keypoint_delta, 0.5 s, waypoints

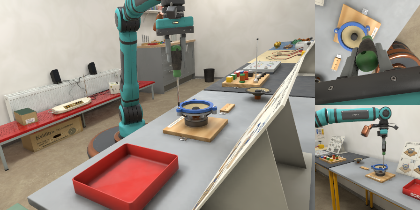R 54 83 758, 0 100 0, -100 0 -9, 32. Camera 346, -2 30 95, 100 8 0

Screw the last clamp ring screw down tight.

R500510500487499483511499518
